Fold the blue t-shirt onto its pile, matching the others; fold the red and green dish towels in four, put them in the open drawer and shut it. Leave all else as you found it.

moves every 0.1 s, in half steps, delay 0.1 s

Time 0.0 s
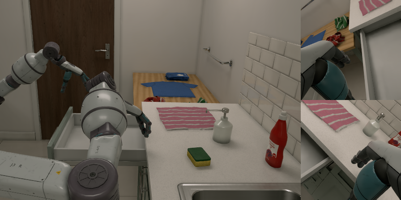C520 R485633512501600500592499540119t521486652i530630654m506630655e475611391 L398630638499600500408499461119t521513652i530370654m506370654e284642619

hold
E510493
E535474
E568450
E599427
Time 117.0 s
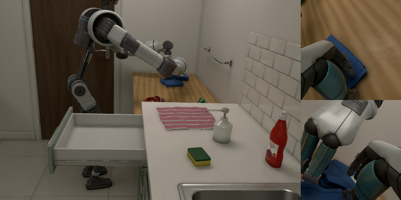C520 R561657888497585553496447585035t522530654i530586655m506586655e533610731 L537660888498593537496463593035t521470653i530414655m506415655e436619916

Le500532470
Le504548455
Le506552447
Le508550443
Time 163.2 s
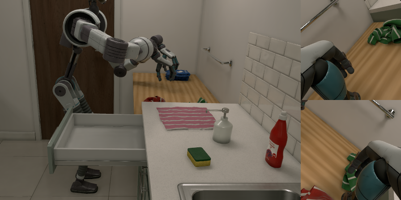C520 R530628727505600501597495523050t521523653i530593655m506593654e459565612 L542630801508600496410509542049t521476653i530407655m506408655e440648861

hold
hold
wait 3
R488518507500498496500t501503500i500498500m500499500 L478512493500498500500t500498500i500502500m500502500
R475536515503496490500t501506500i500495500m500495500 L457524486500494500500t500494500i500506500m500505500
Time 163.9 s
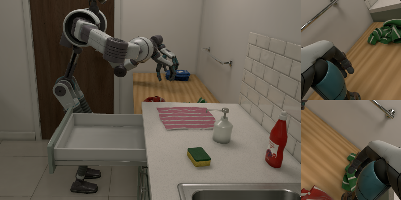C520 R530628727505600501597495523050t521523653i530593655m506593654e459565612 L542630801508600496410509542049t521476653i530407655m506408655e440648861

R467546516503496488500i500494500 L443530481500492500500m500505500
R467540516505496488500t500504500i500495500m500495500 L445526481500492500500t501500500i500501500m500501500
R467542518505496488500t500501500i500498500m500499500 L447528481500494500500t501496499i500503499m500502499
R469544518503496490500t500505499i500496499m500499499 L449530483500494500500t501500500i500501500m500502500
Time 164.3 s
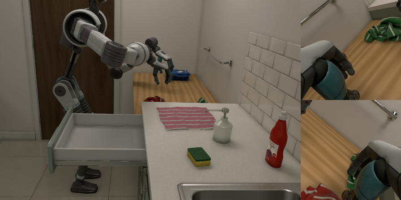C520 R525636730512599503596487525039t522528653i530587655m506588654e457571612 L532636798508600496408509537039t521472653i530413655m506412655e430653860

R469546518503494490500t500501500i500499500m500499500e492528502 L447530483500492500500t500499500i500502500m500501500
R469544518503494488500t500502500i500497500e490528501 L447530481502492502500t500495499i500505499m500502499
R469544516503496488500t500498501i500501501m500500501e488532501 L445528481502494502500t501488498i500509498m500504499
R471542514503496490500i500501500m500499500e490532503 L449526481500494500500t500501500i500499500m500499500
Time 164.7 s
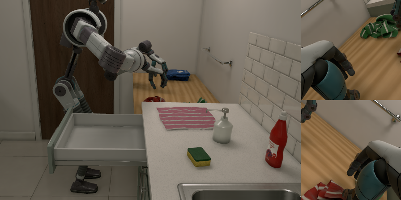C520 R519645734520598506594479528035t522531653i530585655m506587654e454578612 L521642794508600497406509532036t522470653i530415654m506414654e419658859

R479538511502498494500t500499500 L463524488500494500500t499504501m500499501
R490530505 L478516493
R498526502 L488510493500498502500
R500528500 L488514493
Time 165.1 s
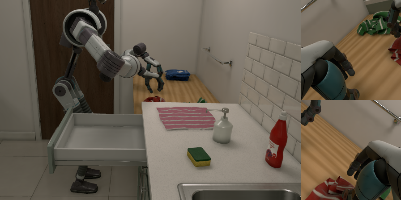C520 R514653737525597508592474529036t522530653i530586655m506586654e453584613 L512646791509600498405509529035t521469653i530415654m506414654e410660857

R498528500 L486514493500498502500
R498526502 L484512493502498502500
R498524502 L486510493502498502500
R498526502 L486510493
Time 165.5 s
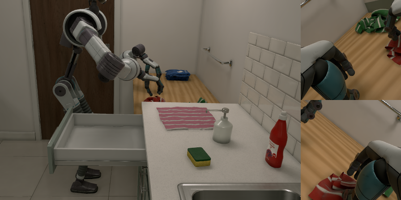C520 R514659737525597508592474529036t522530653i530586655m506586654e452587614 L509649790507600498404508528036t521470653i530414654m506414654e407661856

R504524502e506506506 L490510493500498500500
R508520502 L492508494
R510516503 L494506494
R508518502 L494506494
